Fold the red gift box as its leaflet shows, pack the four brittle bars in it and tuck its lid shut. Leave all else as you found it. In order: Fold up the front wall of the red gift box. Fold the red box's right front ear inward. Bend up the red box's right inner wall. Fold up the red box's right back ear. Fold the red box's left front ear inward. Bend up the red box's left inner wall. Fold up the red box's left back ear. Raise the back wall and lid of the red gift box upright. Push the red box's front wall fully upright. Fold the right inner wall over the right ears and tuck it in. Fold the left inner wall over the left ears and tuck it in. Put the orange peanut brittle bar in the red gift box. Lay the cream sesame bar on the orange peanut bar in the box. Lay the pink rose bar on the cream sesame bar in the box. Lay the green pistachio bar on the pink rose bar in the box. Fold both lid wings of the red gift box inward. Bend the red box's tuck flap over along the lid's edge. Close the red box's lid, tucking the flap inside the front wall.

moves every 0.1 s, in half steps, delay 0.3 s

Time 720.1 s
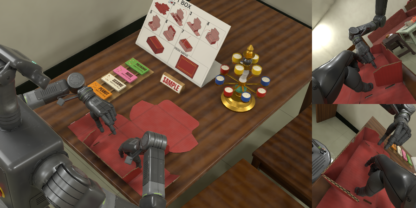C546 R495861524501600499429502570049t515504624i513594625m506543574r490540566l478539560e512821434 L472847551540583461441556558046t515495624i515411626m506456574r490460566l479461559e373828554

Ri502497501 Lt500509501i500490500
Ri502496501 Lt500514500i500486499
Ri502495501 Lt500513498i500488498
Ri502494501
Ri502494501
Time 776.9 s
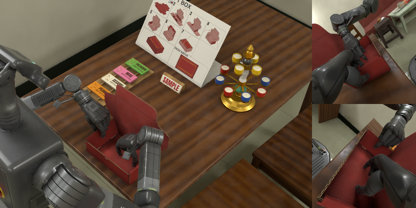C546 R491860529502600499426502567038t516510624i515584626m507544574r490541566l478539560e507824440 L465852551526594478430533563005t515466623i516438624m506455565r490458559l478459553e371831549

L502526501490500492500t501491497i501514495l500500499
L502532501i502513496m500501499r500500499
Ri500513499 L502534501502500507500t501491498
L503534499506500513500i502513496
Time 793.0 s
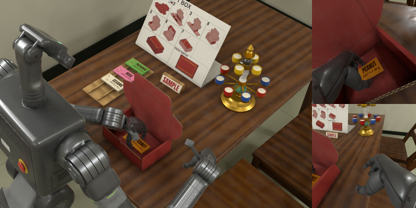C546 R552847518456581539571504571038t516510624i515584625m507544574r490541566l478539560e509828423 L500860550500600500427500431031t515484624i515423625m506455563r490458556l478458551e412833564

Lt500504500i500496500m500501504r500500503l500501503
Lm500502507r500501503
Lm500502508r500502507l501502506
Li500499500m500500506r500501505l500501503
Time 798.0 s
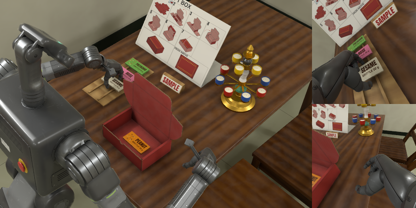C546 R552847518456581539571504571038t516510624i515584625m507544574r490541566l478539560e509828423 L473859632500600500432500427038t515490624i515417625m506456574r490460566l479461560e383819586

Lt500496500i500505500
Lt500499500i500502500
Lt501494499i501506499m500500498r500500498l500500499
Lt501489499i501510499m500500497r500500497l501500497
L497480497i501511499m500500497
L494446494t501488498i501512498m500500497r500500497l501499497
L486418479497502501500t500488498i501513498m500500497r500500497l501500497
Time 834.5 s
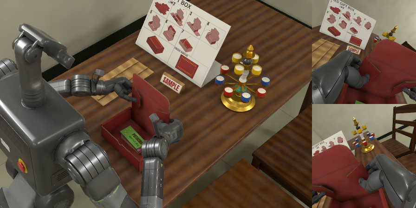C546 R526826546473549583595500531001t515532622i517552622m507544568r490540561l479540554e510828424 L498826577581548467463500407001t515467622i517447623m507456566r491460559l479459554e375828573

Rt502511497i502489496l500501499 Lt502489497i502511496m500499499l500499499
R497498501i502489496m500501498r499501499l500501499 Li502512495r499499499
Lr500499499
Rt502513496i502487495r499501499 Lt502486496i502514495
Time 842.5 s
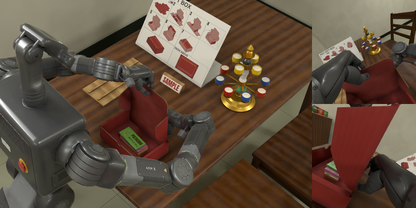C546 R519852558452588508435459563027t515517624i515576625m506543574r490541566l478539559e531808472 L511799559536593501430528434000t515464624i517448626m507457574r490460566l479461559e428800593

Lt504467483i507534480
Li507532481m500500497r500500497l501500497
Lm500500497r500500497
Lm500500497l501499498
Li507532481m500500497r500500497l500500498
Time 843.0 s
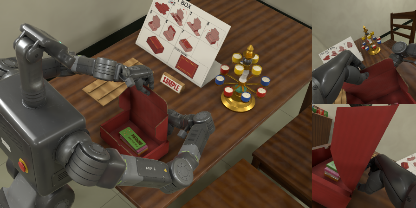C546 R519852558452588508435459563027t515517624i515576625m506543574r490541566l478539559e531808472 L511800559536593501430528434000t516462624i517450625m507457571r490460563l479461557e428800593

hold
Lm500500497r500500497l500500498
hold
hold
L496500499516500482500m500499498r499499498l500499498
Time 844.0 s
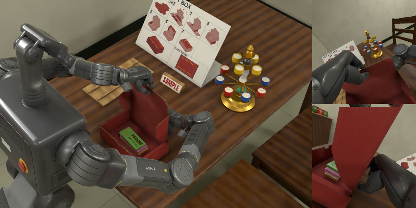C546 R519852558452588508435459563027t515517624i515576625m506543574r490541566l478539559e531808472 L511800559546588510434541437000t516461624i517450625m507456564r490459557l478459552e426802593

L474520477544500451500e460532489
L476524477542500457500e468528489
L479528480536500461500e475524487
Ri501499501 L482532484532500466500e483522488
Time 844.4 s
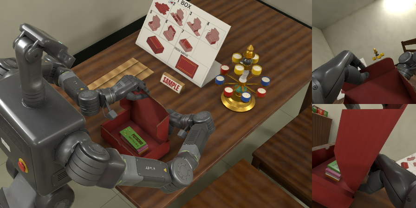C546 R519852558452588508435459563027t515517624i515576625m506543574r490541566l478539559e531808472 L508801556572559535456579458000t516462624i517450625m507455563r490457556l478458551e416809592

L487536487526500473500
Rt500501500 L492538491519500481500
L497540497512500489500
L500540500t503471485i507534480
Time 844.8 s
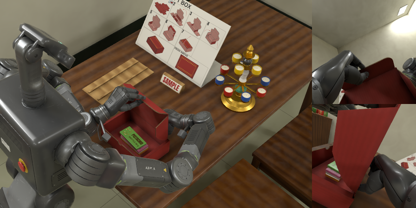C546 R519852558452588508435459563027t515517624i514576625m506543574r490541566l478539559e531808472 L504805553584529546479595479000t516461623i517449625m507455563r490457556l478458551e411814590

Ri501500499 L501530503
hold
L501510503499500504500
hold
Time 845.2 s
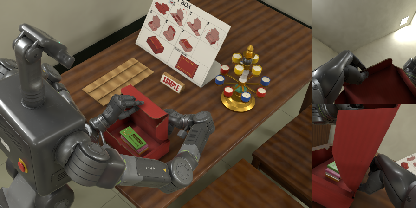C546 R519852558452588508435459564027t515518624i515576626m506543574r490541566l478539559e531808472 L503811552586515548489599489000t515460623i517449625m507455563r490457556l478458551e410817587

R499498497500498500500
hold
hold
L498516499t502482493i504520491
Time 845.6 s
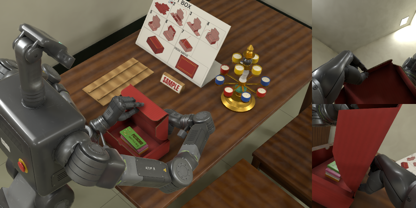C546 R519852558452588508435459564027t515518624i515576625m506543574r490541566l478539559e531808472 L503812552587515548489599488000t515461623i517449625m507455563r490457556l478458551e410817588

L497524497496498507500t500498499i500502499
Ri501499501 L500534500492498510500t500501500i500499500
L503536505489500513500t500501500i500500499e499502497
L506534508489500515500t501503500i501503499
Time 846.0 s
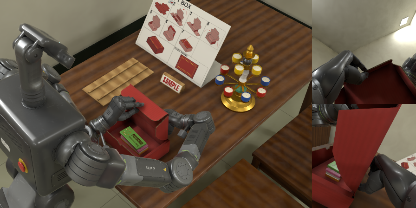C546 R519852558452588507434459563027t515518624i515576625m506543574r490541566l478539559e531808472 L503812552587515548489599489000t515461624i517449625m507455563r490457556l478458551e410817587

Ri501499500 L508530509486500516500t501503500i501504499
L509528509485498518500t501507500i500498498m500500502r500502502l500501501
L506524508486498516500t501513500i500493497m500501506r500502506l501502506
R497500497 L493510496t500518500i500489495m500501504r500500505l500501504
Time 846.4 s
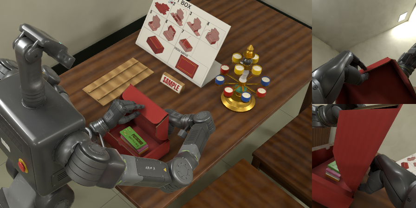C546 R519852558452588507434459563027t515518624i515576626m506543574r490541566l478539559e531808472 L503818552585523546483597483002t514464624i515439627m507455563r490457556l478458551e409817587

L478492482494500506500t500513500i500488495m499501506r500501503l500501503
L475468479487500513500t500505500m499500506r500500502l500500502
L482448485477498524500i500496499r500500502e508492507
L492432493468498534500i500500501m500500503r500500502e525484508
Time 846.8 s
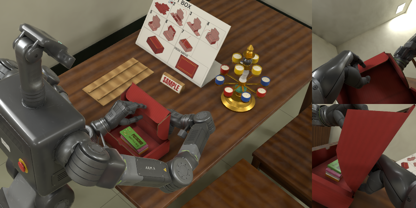C546 R519852558452588507434459563026t515518624i515576626m506543574r490541566l478539559e531808472 L504822552583534545474593475021t515477624i515427625m507456567r490459561l478460555e408818586

L499426497461500542500i500502501r500500502l500500502e542480508
Ri500499499 L501420503458500545500i500504502r500500502e560476503
L505420504460500546500i500504502r500500502e578470499
L515424513463502542500i500503502l501500501e581464497
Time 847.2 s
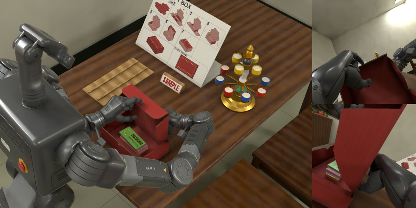C546 R519852558452588507434459563026t515518624i515576626m506543574r490541566l478539559e531808472 L500814549576551539462585463030t515482624i515419622m506456573r490459563l478460557e410817587

L525436521464502539500i500502501r500501501e573462497
L534458532470500532500e551466500
L537478535477500524500l500501501
L525492525487500515500
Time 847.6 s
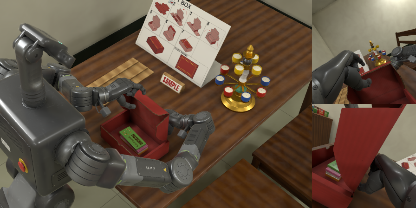C546 R519852558452587507434459563026t515518624i515575625m506543574r490541566l478539559e531808472 L501800550557580521441557444028t515482624i515423625m506456574r490459565l478460559e423812587

Ri500500501
L500498500
Ri500501500
hold
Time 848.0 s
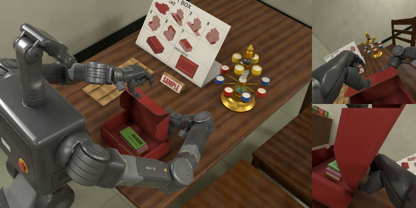C546 R519852558452588507434459563026t515518624i515575625m506543574r490541566l478539559e531808472 L507795556542591506432536436027t515482624i515424625m506456574r490460566l478461560e430806587

hold
hold
L498500499
Ri499500501
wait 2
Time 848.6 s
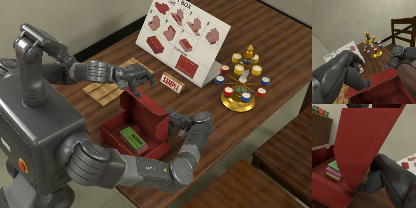C546 R519852557452588507434459563026t515518624i515576625m506543574r490541566l478539559e531808472 L507795556541591506432535436027t515482624i515424625m506456574r490460566l478461560e431806587

hold
Ri501500499
R500498500 L501512504497500503500
R501498503 L508540509491500508500
L509556511491500509500
L503550503491500509500
L498538499493500508500
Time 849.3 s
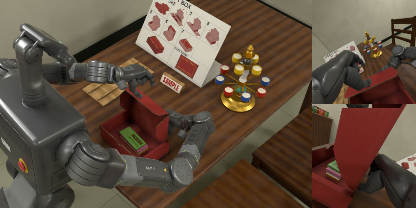C546 R519852558452588507434459563026t515518624i515576625m506543574r490541566l478539559e530808473 L508797556540591505431534435027t515482624i515424625m506456574r490460566l478461560e429808587

L498536499491500509500
L503534503491500508500
L506532506494500506500t499501500
R500498500 L506528506e489504503
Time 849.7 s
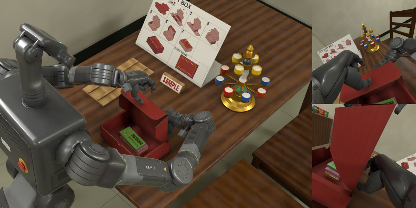C546 R519852558452588507434459563026t515518624i515576625m506543574r490541566l478539559e530807473 L508806557534594499430525434027t515482624i515424625m506456574r490460566l478461560e426812585

L506524506
L504518506503500497500
hold
hold
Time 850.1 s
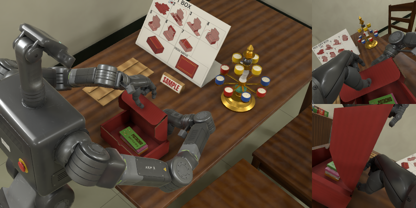C546 R519852558452588507434459563026t515518624i515576625m506543574r490541566l478539559e530807473 L509812558530595495429520433027t515482624i515424625m506456574r490460566l478461560e424813585

Lt499500501
hold
L495502496503500499500i500502500
L478514478516498495500t500496500i500504500
L459528459532496487500t500492498i500507499m500500499r500499499l501499498
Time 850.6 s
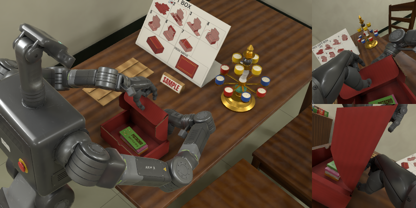C546 R519852558452588507434459563026t515518624i515576625m506543574r490541566l478539559e530807473 L510814559531595496429521433028t515483624i515424625m506456574r490460566l478461560e423813585

L447534449540496475500m500500498r500499498
L447532449539498466500t500491499i501508499m500500497r500500497l501500498e454534487
L448536453535498463500t500495499i501507499m500500497r500500497l500500498e447532487
L451540456533500465500t500495500i501509499l500500498e446530484
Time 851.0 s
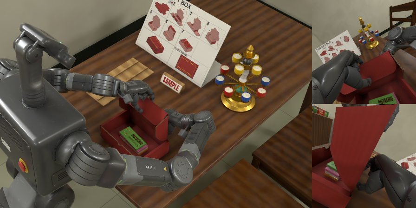C546 R519852558452588507434459563026t515518624i515576625m506543574r490541566l478539559e530807473 L507816556534594506430530435023t515480625i515427625m506456574r490460566l479461559e421816584

L455544458527502471500t500494499i501511498m500500498r500499498e451528482
L458546461520502479500t500493499i501512498m500500497r500499498l500499498e458526480
L465548467513500485500t500490498i501511498m500500497r500499498e466522480
L470546471513500487500m500500497r500500497l500499498e472518482
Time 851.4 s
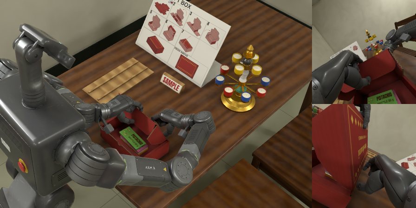C546 R519852558452588507434459563026t515518624i515576625m506543574r490541566l478539559e530807473 L498823547554579528442559444020t516477624i515427625m506456570r490460562l479460557e412822581

L476544477513500485500t500495499i500506499m500500497r499500497l500499498
L483540482516500484500t500499500i500503500m500499498r499499498l500499498
L487536487516500482500t500501500i500502500l500500499
L491530491509500491500t500501501i500502500m500500502r500500501l501501501
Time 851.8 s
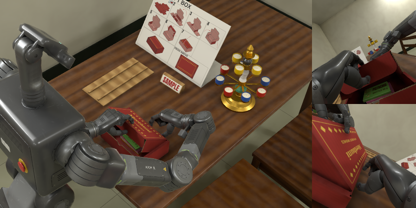C546 R519852558452588507434459563026t515518624i515576625m506543574r490541566l478539559e530807473 L491831541563569536449572452015t515473623i516431625m506456567r490459560l479459554e405826578

L492516493478500522500t500501501i500501500m500501503r500501503l501501502
L492502493448500556500t500501500m500501504r500501503l501501503e473524466
L492498493436500567500i500501500m500500504r500500503e482526458
L491508491444502560500i500501500r500500503l500501502e504518468
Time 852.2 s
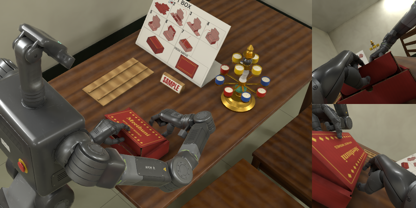C546 R519852558452588507434459563026t515518624i515576625m506543574r490541566l478539559e530807473 L489838539569559542457580459018t515475624i515430625m506455565r490458558l478459553e401829575

L492516491457502547500t500502500i500501500m500500502e520506484
L494520492465500537500m500500502r500500502l500500502e518504489
L494520494475500525500m500500502r500500502l500500502e511502493
L495518496484500516500m500500502r500500502
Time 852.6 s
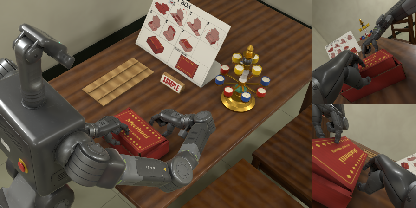C546 R519852558452588507434459563026t515518624i515576625m506543574r490541566l478539559e530807473 L486841536540590515434540437020t515476624i515427626m506456570r490459562l479460556e399832569

L496514499493500508500m500500502l500500501
L497510497i500503499m500500502r500501501l501500501
Lr500501501
hold
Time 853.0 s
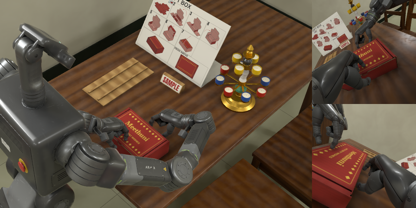C546 R519852558452588507434459563026t515518624i515576625m506543574r490541566l478539559e530807473 L485845535522597497428514432022t515478624i515427626m506457572r490459565l478461558e401833568

L498494499
L500480500i501504499
L504452506i501503500
L511430510i500500501
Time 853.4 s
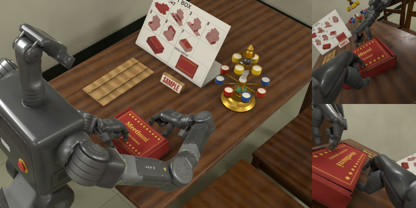C546 R519852558452588507434459563026t515518624i515576625m506543574r490541566l478539559e530807473 L484846534521598496428513432022t515478624i515426625m506457574r490460566l479461559e401833567

L508442509
L503472503i499499500
hold
hold
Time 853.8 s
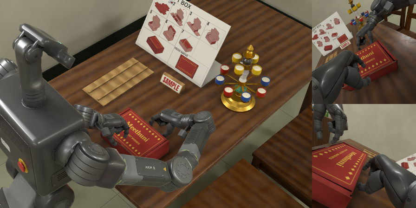C546 R519852558452588507434459563026t515518624i515576625m506543574r490541566l478539559e530807473 L485838535521598496428512432021t515478624i516429625m506457574r490460566l479461559e406833567

hold
R504478499t500494500i500505500 L490502543491500508500t500505500i500495500e479486531
R514456496500502500500t500489500i500511500 L480506584484500518500t500511500i500489500e456476557
R534440480497514497500t500489500i500511500 L467498613482504522500t500515500i500485500
